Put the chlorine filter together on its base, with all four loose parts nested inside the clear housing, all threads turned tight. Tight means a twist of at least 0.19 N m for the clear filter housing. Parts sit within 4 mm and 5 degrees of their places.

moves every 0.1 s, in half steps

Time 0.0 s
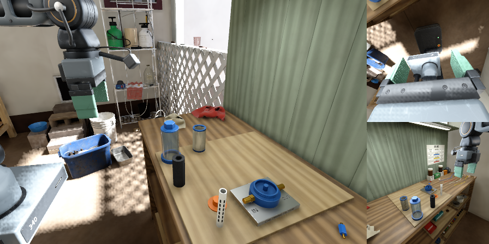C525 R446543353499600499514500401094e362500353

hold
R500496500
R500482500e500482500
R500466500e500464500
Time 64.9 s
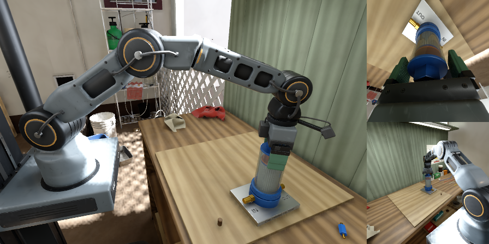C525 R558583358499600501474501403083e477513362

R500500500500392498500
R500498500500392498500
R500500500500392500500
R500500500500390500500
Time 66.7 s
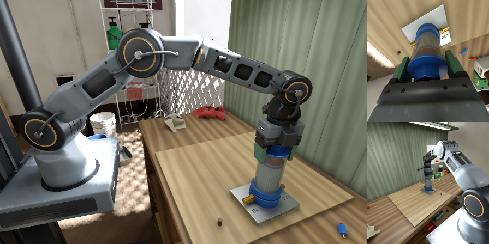C525 R559584358499600501599501514071e477513362

hold
hold
R498500500500508500500
R498500500500546500500
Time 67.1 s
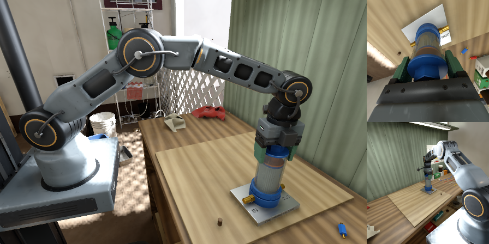C525 R559584358499600501599501512071e477513362

R498500500500586500500
R498500500500606502500
R498500498500608502500
R498500498500608502500
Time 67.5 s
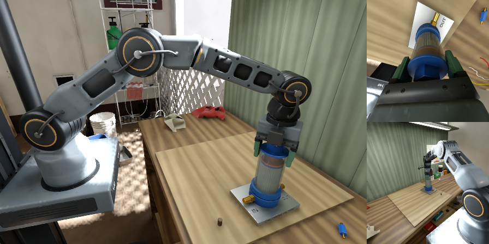C525 R559584358500600501582501443071e477513362

R498500500500608502500
R498500500500610502500
R498500500501610504500
R498500500503608504500
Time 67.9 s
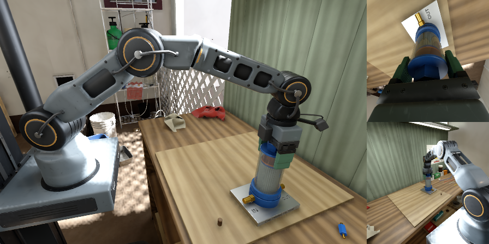C525 R558584358499600500503500400071e477513362

R500500500502608502500
R500500500502610502500
R500500500502610502500
R500500498502608500500
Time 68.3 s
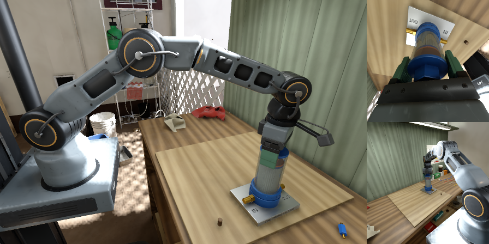C525 R558584358499600500429499430071e477513362

R500500498500608500500
R500500498500610500500
R500500498500610500500
R500500498500610502500
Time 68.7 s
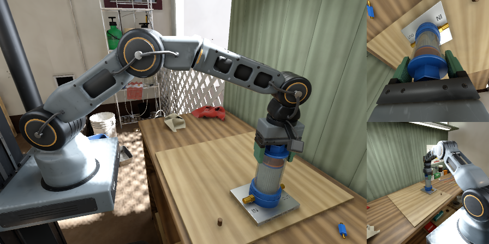C525 R559584358499600500400499505071e477513362

R498500498500608502500
R498500498500608502500
R498500498500604502500
R498500498500578502500
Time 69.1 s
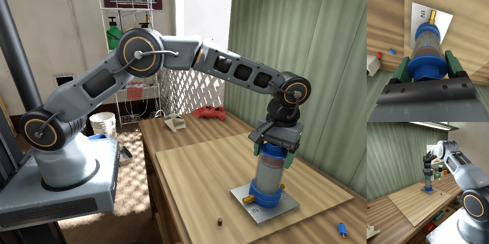C525 R559584358500600500428500569071e477513362

R498500498502550502500
R498500498502536502500
R498500498502532502500
R498500498502520502500
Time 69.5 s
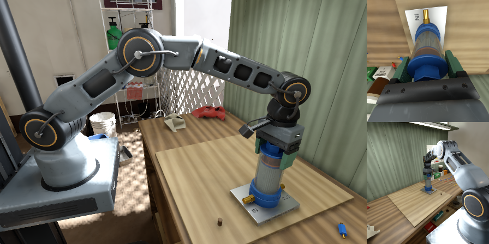C525 R559584358500600500454500589071e477513362

hold
hold
R498500498502502502513
hold
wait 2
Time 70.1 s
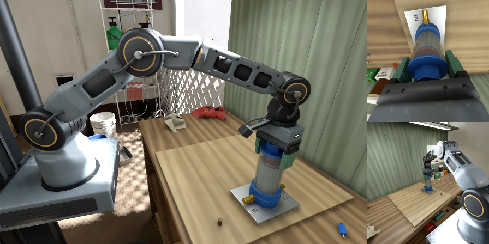C525 R559584358500600500455500590072e477513362

hold
hold
R500496502500500500510
R500478500
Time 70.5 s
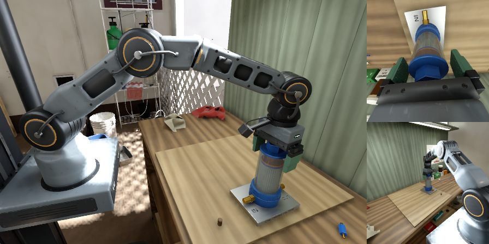C525 R558584358499600501456499590092e477513362

R500454500
R500430500
R498414500
R490414499
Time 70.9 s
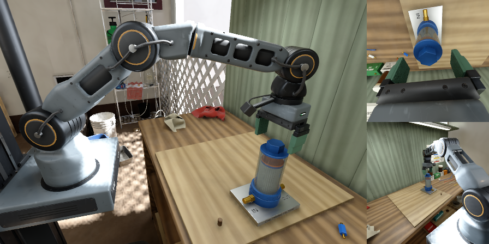C525 R558567358500600501456499590094e475510362

R480424501
R460442502
R442458505
R440476505
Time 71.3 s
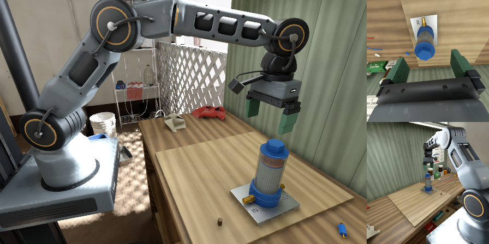C525 R548556358500600501456499590094e466500362

R452490503
R474498502
hold
hold
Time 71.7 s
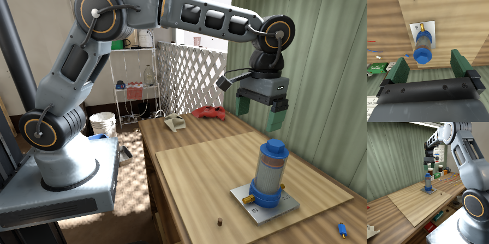C525 R543555358499600501456499590094e460495363

hold
hold
hold
hold
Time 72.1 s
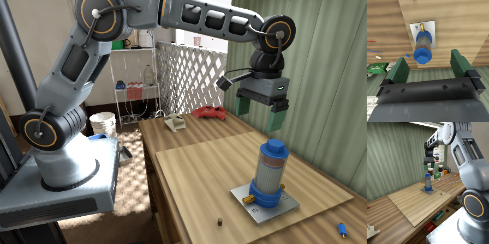C525 R544555358499600501456499590094e460495363

hold
hold
hold
hold
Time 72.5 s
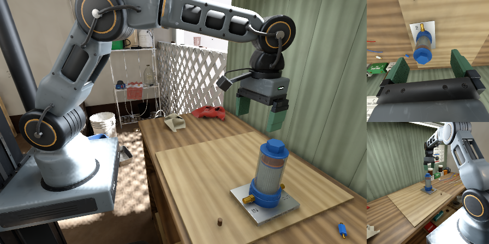C525 R544555358499600501456499590094e460495363

done
